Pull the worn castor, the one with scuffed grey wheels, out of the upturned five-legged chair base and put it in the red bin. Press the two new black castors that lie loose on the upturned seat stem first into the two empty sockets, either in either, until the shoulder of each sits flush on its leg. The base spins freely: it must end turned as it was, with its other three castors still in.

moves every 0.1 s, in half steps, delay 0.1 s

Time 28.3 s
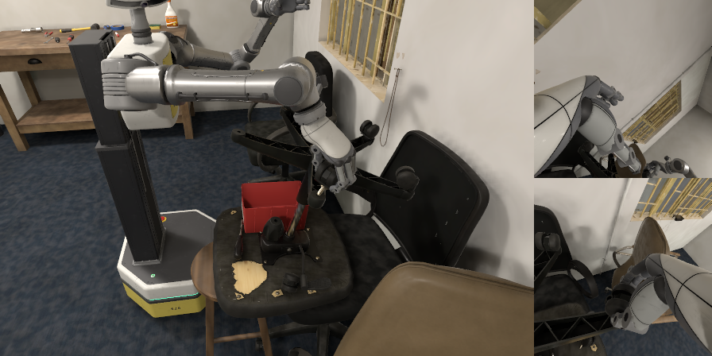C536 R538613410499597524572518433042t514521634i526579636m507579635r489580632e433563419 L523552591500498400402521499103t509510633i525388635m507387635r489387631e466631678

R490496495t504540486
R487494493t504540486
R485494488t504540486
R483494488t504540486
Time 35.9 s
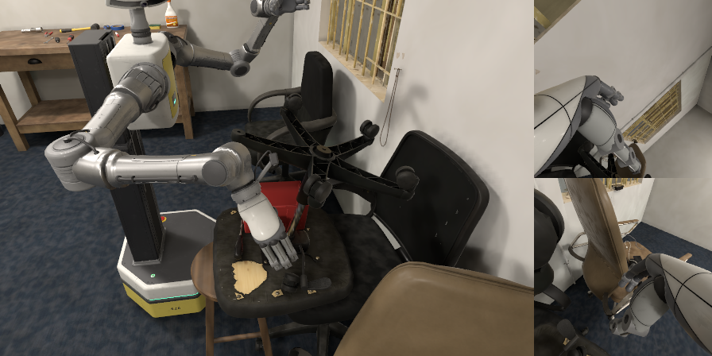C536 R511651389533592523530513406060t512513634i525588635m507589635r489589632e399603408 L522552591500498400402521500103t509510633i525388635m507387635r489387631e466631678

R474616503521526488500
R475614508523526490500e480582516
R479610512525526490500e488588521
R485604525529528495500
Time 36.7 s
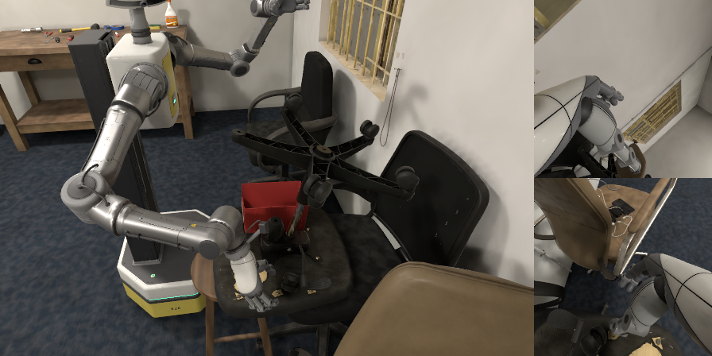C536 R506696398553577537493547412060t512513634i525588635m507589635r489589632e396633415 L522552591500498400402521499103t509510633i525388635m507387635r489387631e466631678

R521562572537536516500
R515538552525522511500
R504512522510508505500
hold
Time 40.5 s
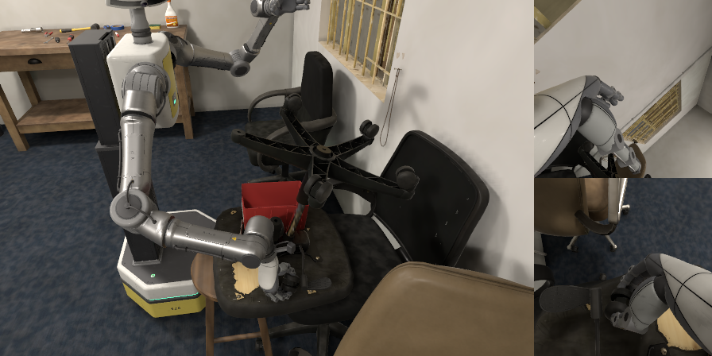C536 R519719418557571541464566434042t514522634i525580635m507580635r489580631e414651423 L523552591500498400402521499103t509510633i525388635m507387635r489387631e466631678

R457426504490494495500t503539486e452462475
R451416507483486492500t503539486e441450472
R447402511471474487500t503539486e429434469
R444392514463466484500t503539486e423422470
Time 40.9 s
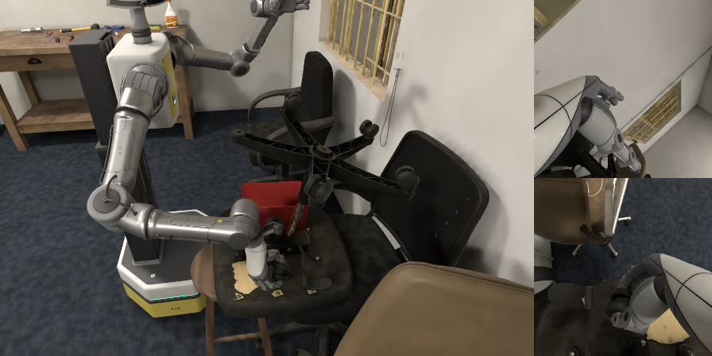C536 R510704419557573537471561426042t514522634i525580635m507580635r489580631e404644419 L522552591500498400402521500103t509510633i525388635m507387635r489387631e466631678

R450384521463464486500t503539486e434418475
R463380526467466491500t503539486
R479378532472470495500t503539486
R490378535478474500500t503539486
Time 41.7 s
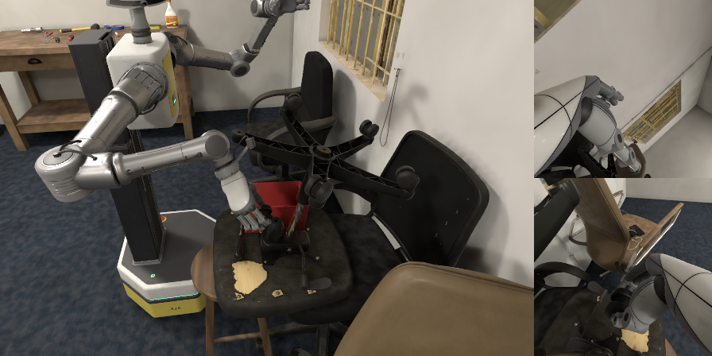C536 R500655430548583529513526404042t514522634i525580635m507580635r489580631e390610410 L523552591500498400402521500103t509510633i525388635m507387635r489387631e466631678

R498372540483474504500t503539486
R498372540483474504500t503539486
R500372538485474505500t503539486
R500374538485472505500t503539486
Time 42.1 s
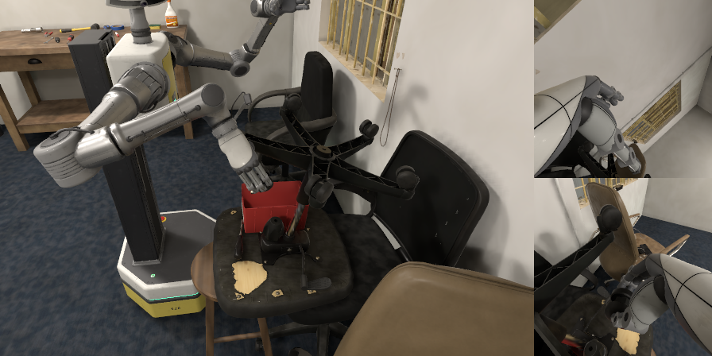C536 R499630438540588527530515406042t514522634i525580635m507580635r489580631e395599408 L523552591500498400402521499103t509510633i525388635m507387635r489387631e466631678

R498376542485472505500t503539486
R495380548489474505500t503539486
R486394563493476507500t503539486
R478410578497478508500t503539486
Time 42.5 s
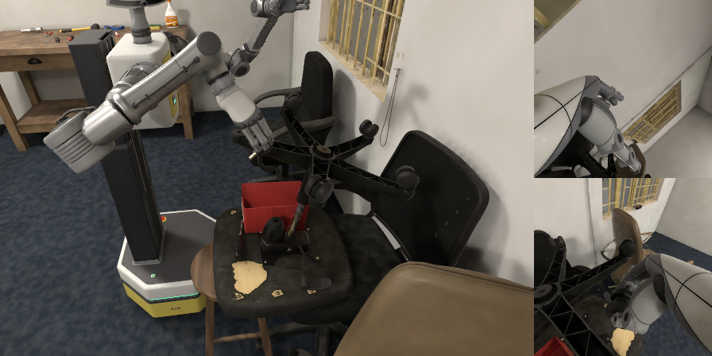C536 R499605447531591525547508412042t514522634i525580635m507580635r489580631e404590408 L523552591500498400402521499103t509510633i525388635m507387635r489387631e466631678

R468428593501480510500t502539486
R464442597505484511500t502539486
R475464566503490508500t502539486
R489482527t502539486
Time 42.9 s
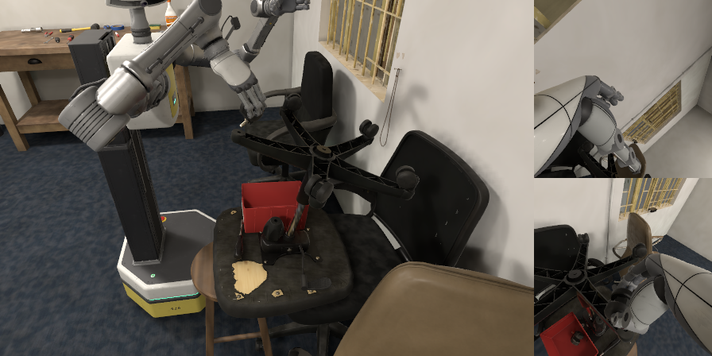C536 R492592466522593529557512418042t514522634i525580635m507580635r489580631e415578411 L523552591500498400402521499103t509510633i525388635m507387635r489387631e466631678

Rt502539486
Rt502539486
R496500500t502539486
R494508501494498495500t502539486
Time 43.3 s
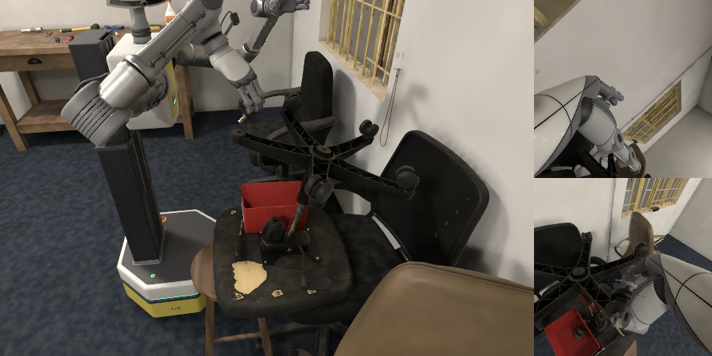C536 R492592466520593529557513419042t514522634i525580635m507580635r489580631e416576411 L523552591500498400402521500103t509510633i525388635m507387635r489387631e466631678

R492516503489496491500t502539486
R492518501491498493500t502539486
R492514501t502539486
R494510501t502539486
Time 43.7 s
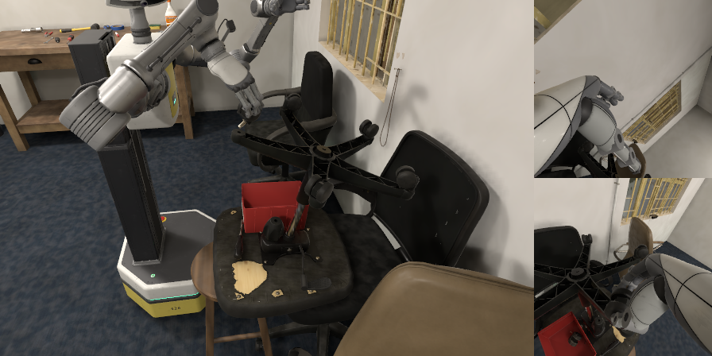C536 R491595466524594524559506419042t514522634i525580635m507580635r489580631e415578411 L522552591500498400402521499103t509510633i525388635m507387635r489387631e466631678

R494508501t502539486
R494506501t502539486
R494504501t502539486
R492500499t502539486
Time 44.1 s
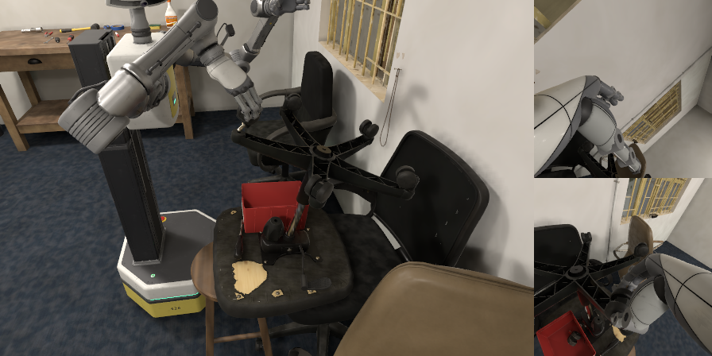C536 R490597466524594525559506419042t514522634i525580635m507580635r489580631e414579410 L523552591500498400402521500103t509510633i525388635m507387635r489387631e466631678

R490494495t502539486
R487492493t502539486e488502499
R483492490t502539486
R481492490t502539486
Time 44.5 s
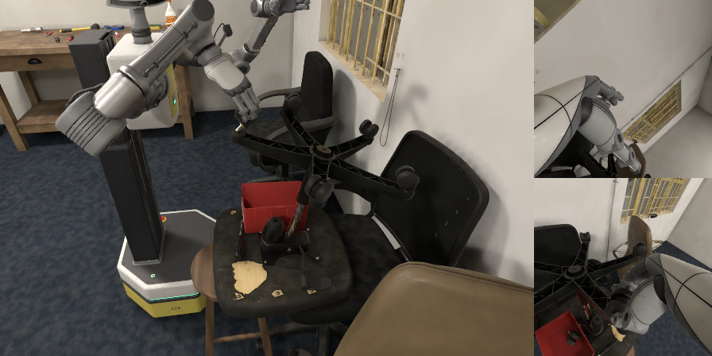C536 R489597465524594525559506419042t514522634i525580635m507580635r489580631e413580410 L523552591500498400402521500103t509510633i525388635m507387635r489387631e466631678

R481492490t501539486
R479496490498500500500t501539486
R479498488t501539486
R479498488t501539486
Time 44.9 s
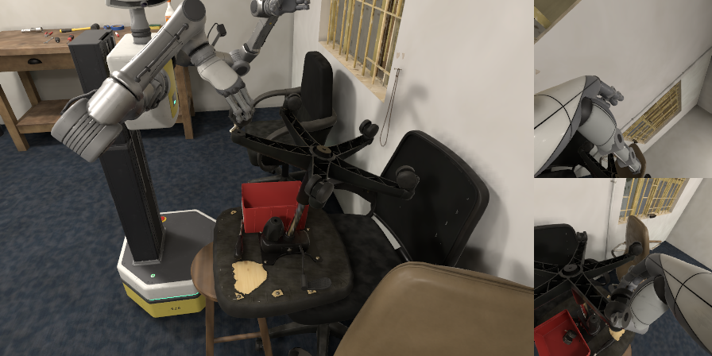C536 R485596462524594524559506419042t514522634i525580635m507580635r489580631e410584409 L523552591500498400402521500103t509510633i525388635m507387635r489387631e466631678

R481500490t501539486
R486506497t501539486
R492508499t501539486
R496504502t501539486
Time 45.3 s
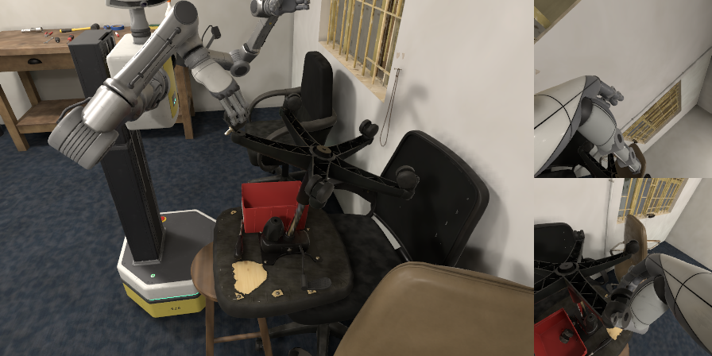C536 R482598460524594524559506419042t514522634i525580635m507580635r489580631e407588409 L522552591500498400402521500103t509510633i525388635m507387635r489387631e466631678

R496500502t501539486
Rt501539486
Rt501539486
Rt501539486
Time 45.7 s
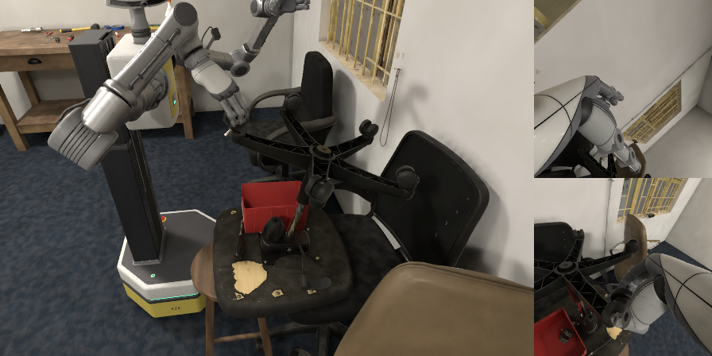C536 R482598460524594524559506419042t514522634i525580635m507580635r489580631e407588408 L523552591500498400402521499103t509510633i525388635m507387635r489387631e466631678

Rt501539486
Rt501539486
Rt501539486
Rt501539486
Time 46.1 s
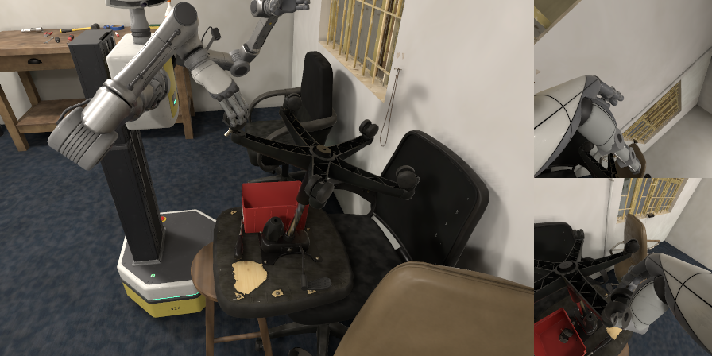C536 R482598460524594524559506419042t514522634i525580635m507580635r489580631e407588408 L523552591500498400402521499103t509510633i525388635m507387635r489387631e466631678

Rt501539486
Rt501539486
Rt501539486r501494499
Rt501539486
Rt501539486
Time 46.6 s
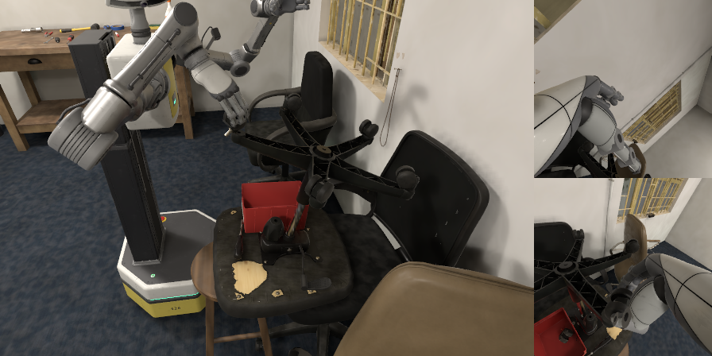C536 R482598460524594524559506419042t514522634i525580635m507580635r489580631e407588408 L523552591500498400402521499103t509510633i525388635m507387635r489387631e466631678

Rt500539486
Rt500539486
Rt500539486
Rt500539486i499478494
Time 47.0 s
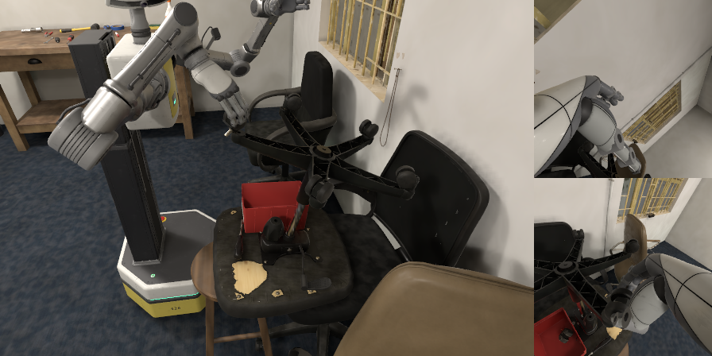C536 R482598460524594524559506419042t514522634i525580635m507580635r490580631e407588408 L523552591500498400402521499103t509510633i525388635m507387635r489387631e466631678

Rt500539486
Rt500539486
Rt500539486
Rt501539487
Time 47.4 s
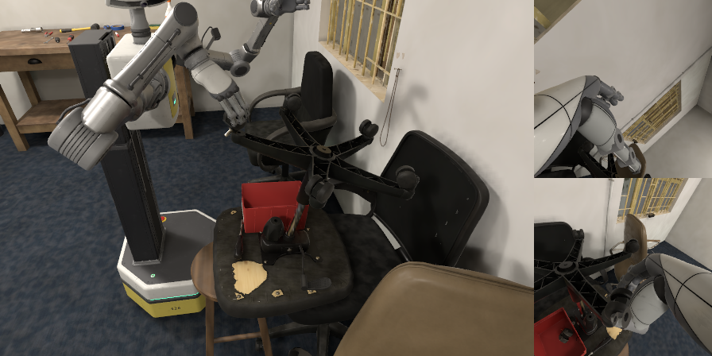C536 R482598460524594524559506419042t514522634i526579635m507580635r490580631e407588408 L523552591500498400402521499103t509510633i525388635m507387635r489387631e466631678

Rt501539487
Rt501539486
Rt501539486
Rt501539486
Rt501539487
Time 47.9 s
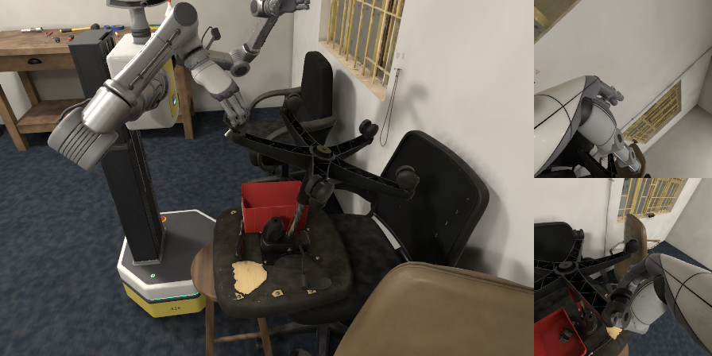C536 R482598460524594524559506419042t514522634i526579635m507580635r490580631e407588408 L523552591500498400402521499103t509510633i525388635m507387635r489387631e466631678

Rt501539487
Rt501539486
Rt501539486
Rt501539486
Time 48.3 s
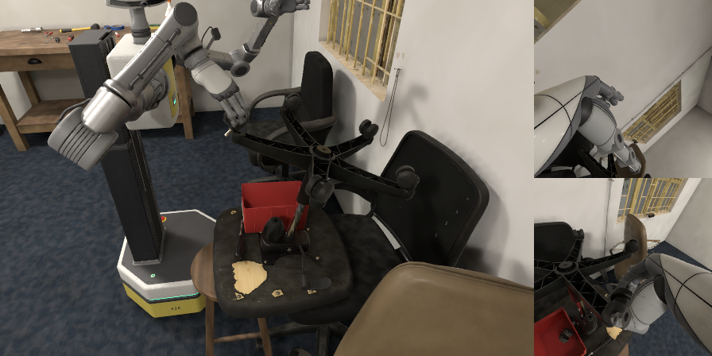C536 R482598460524594524559506419042t514522634i526579635m507580635r490580631e407588408 L523552591500498400402521499103t509510633i525388635m507387635r489387631e466631678

Rt501539486
Rt501539486
Rt501539487
Rt501539487
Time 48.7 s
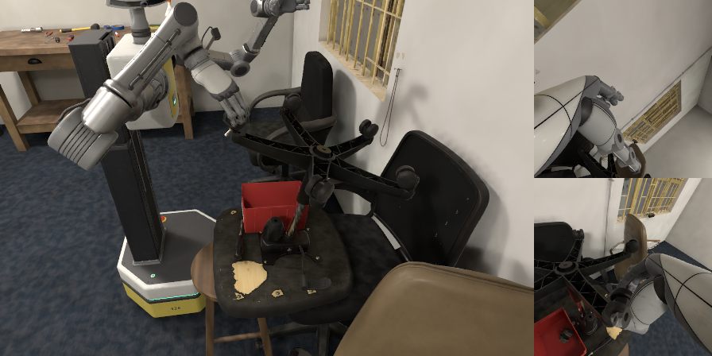C536 R482598460524594524559506419042t514522634i526579635m507580635r490580631e407588408 L523552591500498400402521499103t509510633i525388635m507387635r489387631e466631678

Rt501539486
Rt501539486
Rt501539486
Rt501539486
Rt502539486
Rt502539486
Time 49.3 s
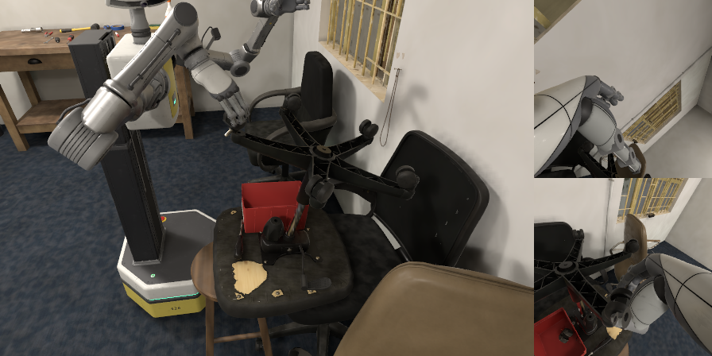C536 R482598460524594524559506419042t514522634i526579635m507580635r490580631e407588408 L523552591500498400402521499103t509510633i525388635m507387635r489387631e466631678

Rt502539486
Rt502539486
Rt502539486
Rt502539486
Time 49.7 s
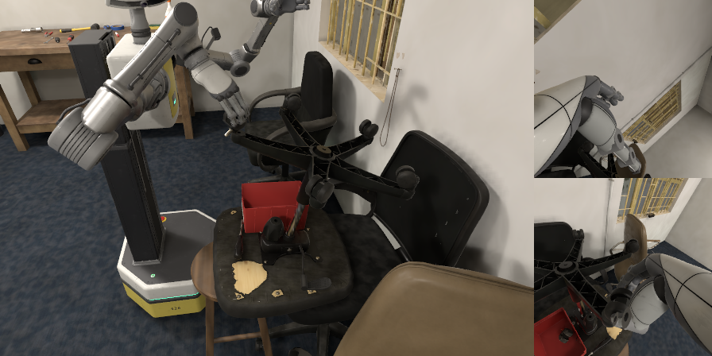C536 R482598460524594524559506419042t514522634i526579635m507580635r490580631e407588408 L523552591500498400402521499103t509510633i525388635m507387635r489387631e466631678

Rt502539486
Rt502539486
Rt502539486
Rt502539486i497478494
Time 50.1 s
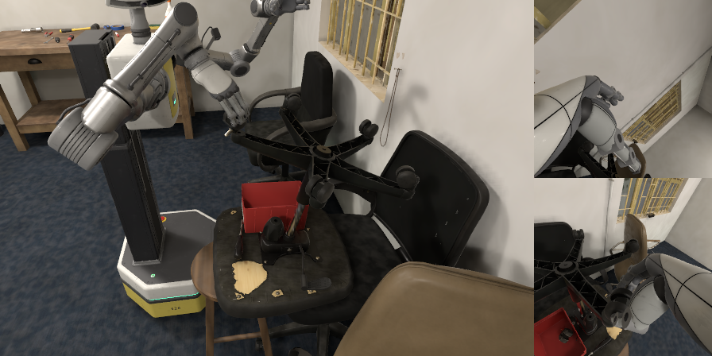C536 R482598460524594524559506419042t514522634i526579635m507580635r490580631e407588408 L523552591500498400402521499103t509510633i525388635m507387635r489387631e466631678

Rt502539486
Rt502539486
Rt502539486
Rt502539486
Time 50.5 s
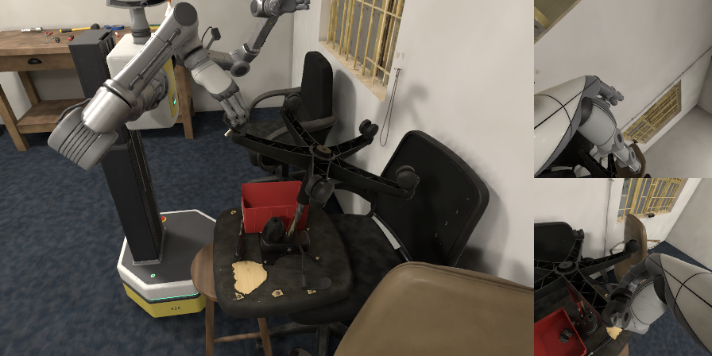C536 R482598460524594524559506419042t514522634i525579635m507580635r490580631e407588408 L523552591500498400402521499103t509510633i525388635m507387635r489387631e466631678

Rt502539486
Rt502539486
Rt502539486
Rt502539486
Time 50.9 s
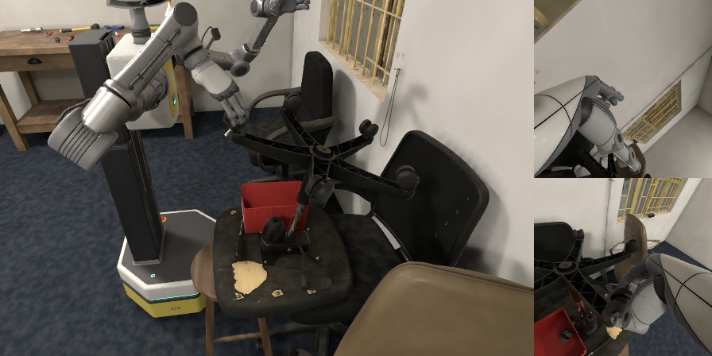C536 R482598460524594524559506419042t514522634i525579635m507580635r490580631e407588408 L523552591500498400402521499103t509510633i525388635m507387635r489387631e466631678

Rt502539486
Rt502539486
Rt502539486
Rt502539486
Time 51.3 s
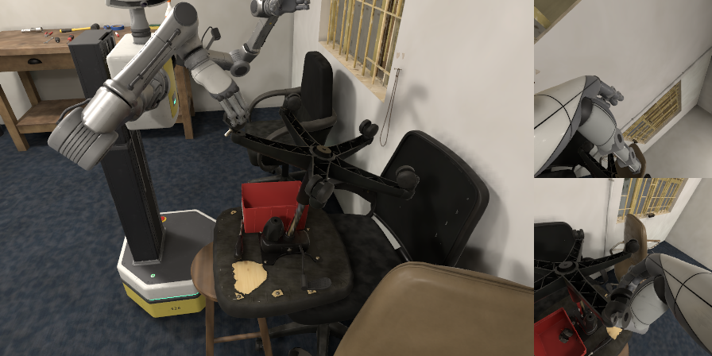C536 R482598460524594524559506419042t514522634i525579635m507580635r490580631e407588408 L523552591500498400402521499103t509510633i525388635m507387635r489387631e466631678

Rt502539486
Rt502539486
Rt502539486
Rt502539486
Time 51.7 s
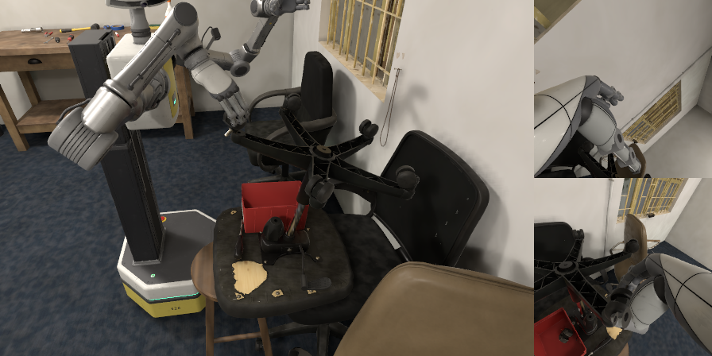C536 R482598460524594524559506419042t514522634i525579635m507580635r490580631e407588408 L523552591500498400402521499103t509510633i525388635m507387635r489387631e466631678

Rt502539486
Rt502539486
Rt503539486
Rt503539486
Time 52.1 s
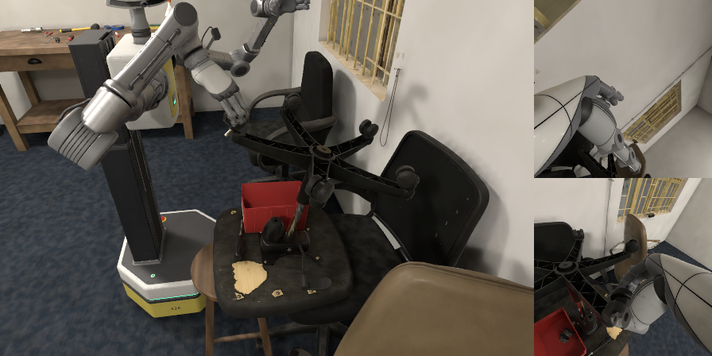C536 R482598460524594524559506419042t514522634i525579635m507580635r490580631e407588408 L523552591500498400402521499103t509510633i525388635m507387635r489387631e466631678

Rt503539486r499493499
Rt503539486
Rt503539486
Rt503539486
Rt503539486
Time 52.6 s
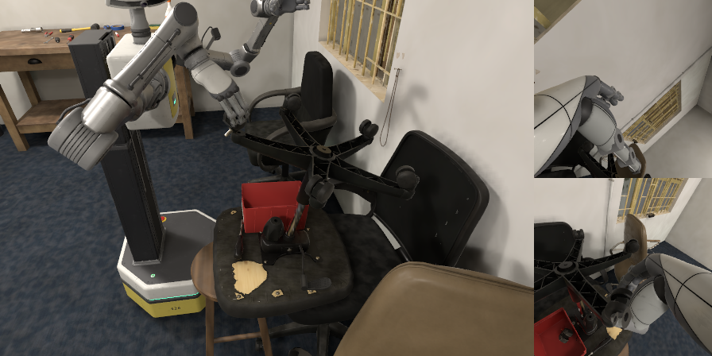C536 R482598460524594524559506419042t514522634i525579635m507580635r489580632e407588408 L523552591500498400402521499103t509510633i525388635m507387635r489387631e466631678

Rt503539486
Rt503539486
Rt503539487m499487497
Rt503539487
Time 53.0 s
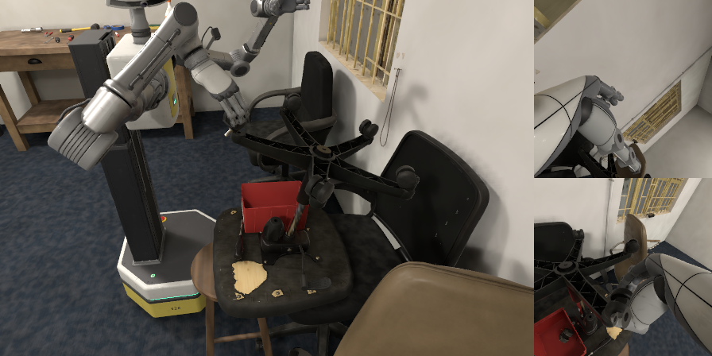C536 R482598460524594524559506419042t514522634i525580635m507580635r489580632e407588408 L523552591500498400402521499103t509510633i525388635m507387635r489387631e466631678

Rt503539486
Rt502539486
Rt502539486
Rt502539486
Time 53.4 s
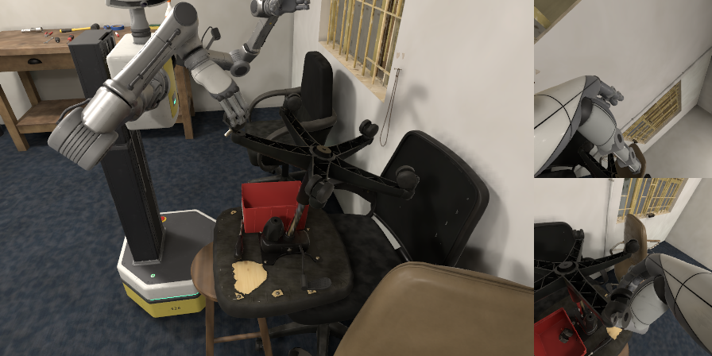C536 R482598460524594524559506419042t514522634i525580635m506580635r489580632e407588408 L523552591500498400402521499103t509510633i525388635m507387635r489387631e466631678

Rt502539486
Rt502539486
Rt502539486
Rt502539486
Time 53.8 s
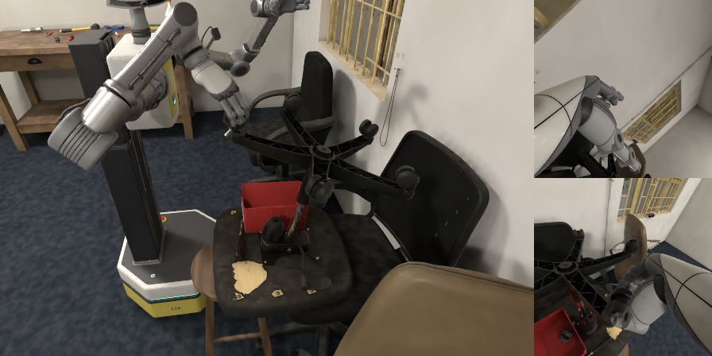C536 R482598460524594524559506419042t514522634i525580635m506580635r489580632e407588408 L523552591500498400402521499103t509510633i525388635m507387635r489387631e466631678

Rt502539486
Rt502539486
R498498502t502539486
R502482504t502539486
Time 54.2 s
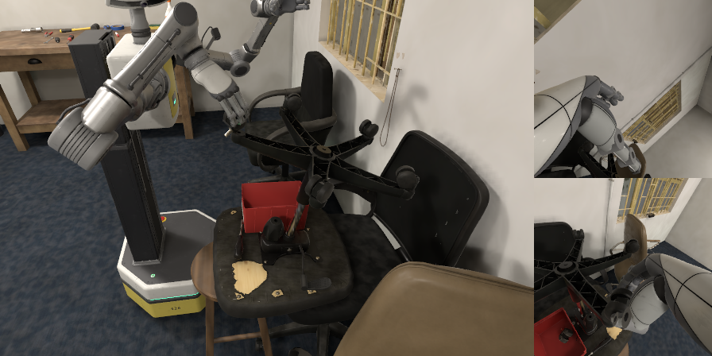C536 R482598460524594524559506419042t514522634i525580635m506580635r489580632e407588408 L523552591500498400402521499103t509510633i525388635m507387635r489387631e466631678

R510464505t502539486
R519462512t502539486
R526474521t502539486
R533490528t502539486
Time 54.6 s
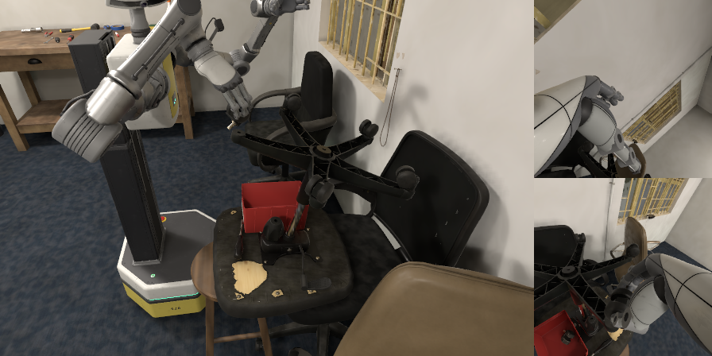C536 R485593461523594524559506419042t514522634i525579635m506580636r489580632e410584409 L523552591500498400402521499103t509510633i525388635m507387635r489387631e466631678

R535498530t502539486
R524500523t502539486
R509498511t502539486
Rt502539486
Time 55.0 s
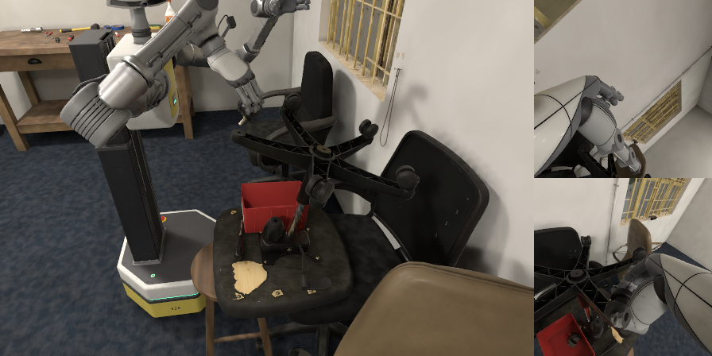C536 R492592466523594524559506419042t514522634i525579635m506580636r489580632e416576411 L523552591500498400402521499103t509510633i525388635m507387635r489387631e466631678

Rt502539486
Rt502539486
Rt502539486
Rt502539486
R496496504t501539486r501493498
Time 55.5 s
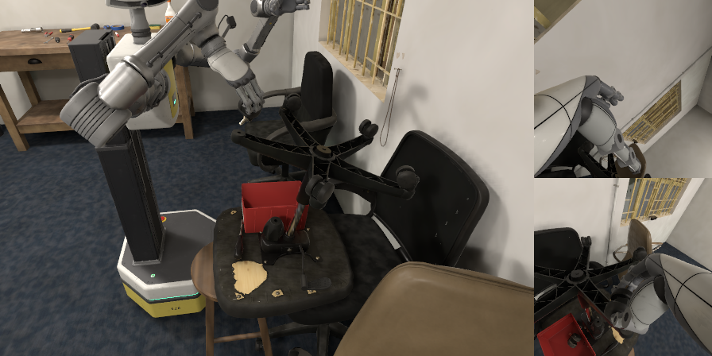C536 R492592466524594524559506419042t514522634i525579635m506580636r489580632e416576411 L523552591500498400402521499103t509510633i525388635m507387635r489387631e466631678

Rt501539486
R496498504t501539486
Rt501540486r500494499
Rt501540486
R498502500t501540486
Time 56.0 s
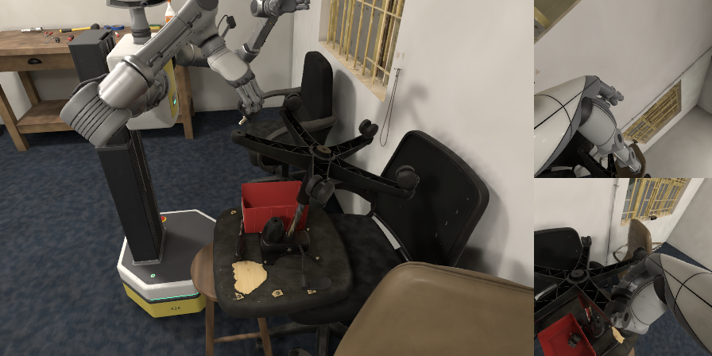C536 R491592466524594524559506419042t514522634i525579635m506580636r489580631e416576411 L523552591500498400402521499103t509510633i525388635m507387635r489387631e466631678

R498512498t501539486
R496522496t501539486
R492522497t501539486
R492516501t501539486
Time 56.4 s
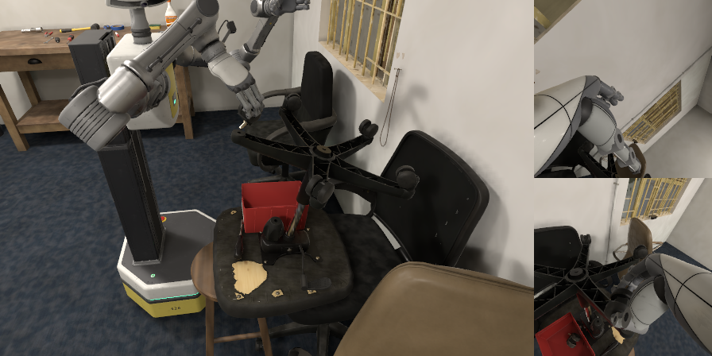C536 R491596466524594524559506419042t514522634i525579635m506580636r489580631e415578411 L523552591500498400402521500103t509510633i525388635m507387635r489387631e466631678

R494510501t501539486
R496508502t501539486
R496506502t501539486
R494502501t501539486
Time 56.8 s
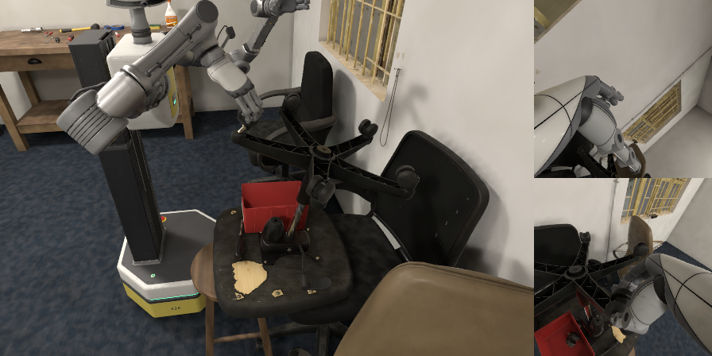C536 R491599466524594524559506419042t514522634i525579635m506580636r489580631e413580410 L523552591500498400402521499103t509510633i525388635m507387635r489387631e466631678

R490498497t501539486
R486496495t501539486
R483496490t501539486
R479496490t501539486
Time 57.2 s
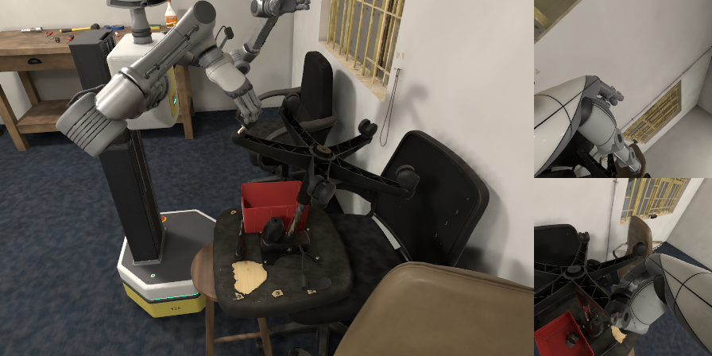C536 R490598465524594524559505419042t514522634i525579635m506580636r489580631e413581410 L523552591500498400402521499103t509510633i525388635m507387635r489387631e466631678

R477496488t501539486e486508499
R477498488t501539486
R479502488t501539486
R481504490t501539486
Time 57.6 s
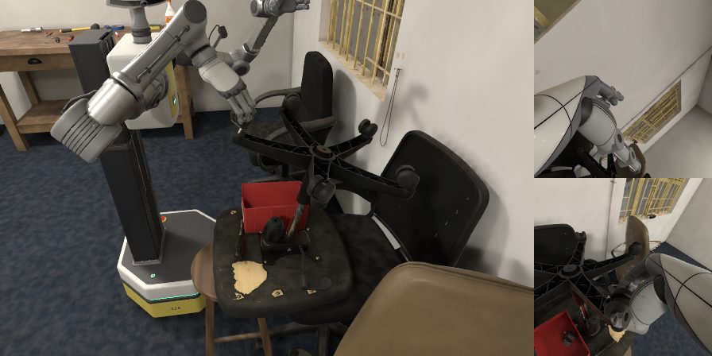C536 R486597462524594524559505419042t514522634i525579635m506580636r489580631e409584409 L522552591500498400402521500103t509510633i525388635m507387635r489387631e466631678

R481504490t501539486m500487496
R483504492t501539486
R486504497t501539486
R492506499t501539486
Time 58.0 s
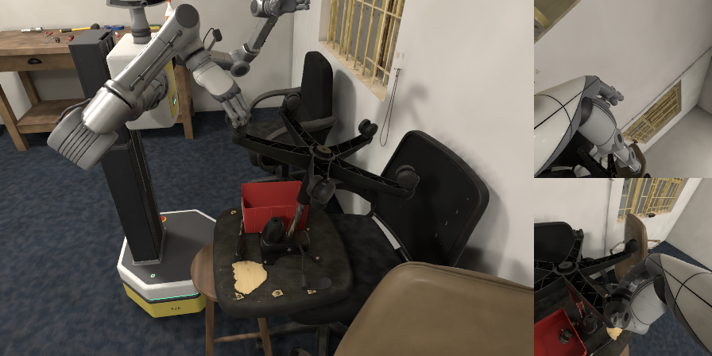C536 R483599460524594524559506419042t514522634i525579635m507580636r489580632e407588408 L523552591500498400402521500103t509510633i525388635m507387635r489387631e466631678

Rt501539486
Rt501539486
Rt501539486
Rt501539486
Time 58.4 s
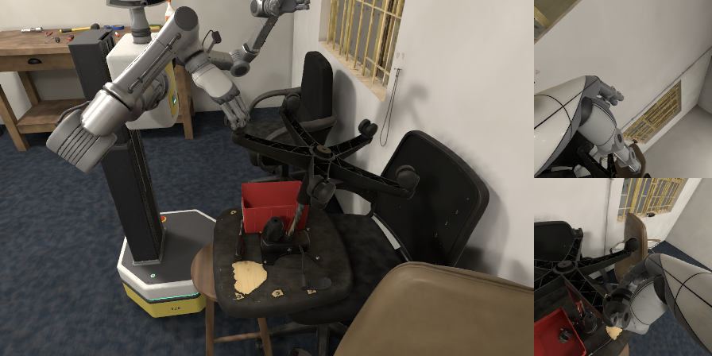C536 R482600459524594524559506419042t514522634i525579635m507580636r489580632e406589408 L523552591500498400402521499103t509510633i525388635m507387635r489387631e466631678

Rt501539486
Rt501539486
Rt501539486
Rt501539486
Rt501539486
R496500502t501539486
R494506501t501539486
R492510501t501539487
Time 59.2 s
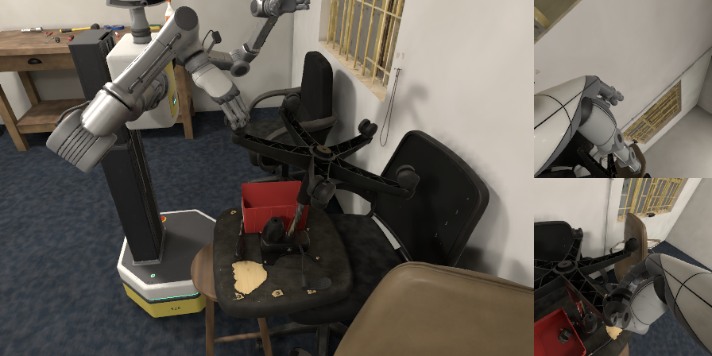C536 R482600459524594524559506419042t514522634i525579635m507580636r489580632e406589408 L523552591500498400402521499103t509510633i525388635m507387635r489387631e466631678

R492512501t501539487
R494514501t501539486
R494520501t501539486
R494522501t501539486
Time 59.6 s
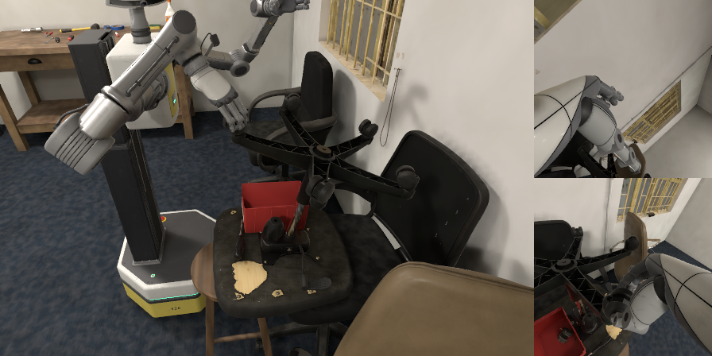C536 R481602459524594524559505419042t514521634i525579635m507580635r489580631e404591408 L522552591500498400402521499103t509510633i525388635m507387635r489387631e466631678

Rt504539487r499494499
R494522499t504539487
Rt504539487
Rt504539487
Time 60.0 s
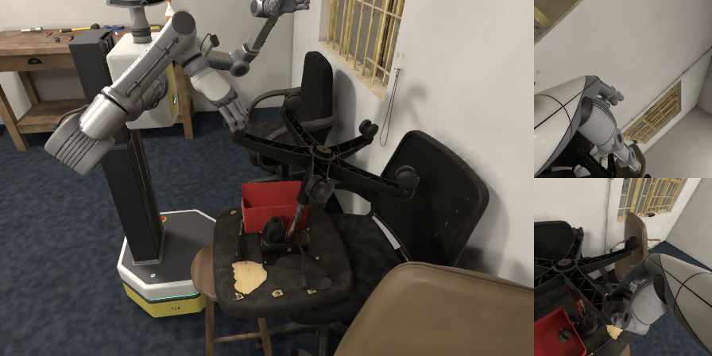C536 R481602460525594524559505419041t514522633i526580635m507580635r489580631e404592408 L522552592500498400402521499103t509510633i525388635m507387635r489387631e466631678

Rt504539487
R496518500t504539487
R500504500t504539487
R502492500t504539487
